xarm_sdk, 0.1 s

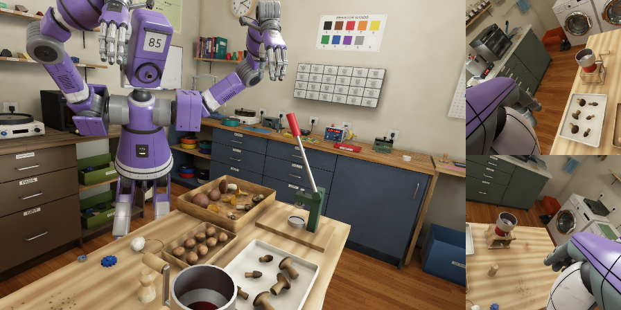R 478 -21 502, 0 0 -100, 100 0 0, 96, tips 15 -12 123, 21 106 124, 4 106 125, -13 107 122. L 443 389 501, 0 0 -100, -100 0 0, 92, tips 15 12 123, 19 -106 124, 4 -84 123, -13 -91 122. Camera 1261 91 494, -93 25 -28, 23 97 10
right.set_servo_cartesian([478.1, -21.3, 502.4, -180.0, 0.0, 90.0])
right.set_gripper_position(850)
right.move_thumb(14.9, -12.0, 123.1)
right.move_index(21.1, 105.6, 124.3)
right.move_middle(3.9, 106.3, 125.3)
right.move_ring(-12.6, 106.7, 121.6)
left.set_servo_cartesian([443.2, 389.2, 500.9, -179.9, 0.0, -90.0])
left.set_gripper_position(814)
left.move_thumb(15.0, 12.0, 123.1)
left.move_index(19.2, -105.5, 124.1)
left.move_middle(3.8, -84.2, 122.7)
left.move_ring(-12.7, -90.7, 122.4)

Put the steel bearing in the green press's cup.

right.set_servo_cartesian([478.1, -21.4, 502.4, -180.0, 0.0, 89.9])
left.set_gripper_position(630)
left.move_index(15.7, -105.7, 124.2)
left.move_middle(5.8, -43.2, 78.7)
left.move_ring(-9.7, -39.7, 70.4)
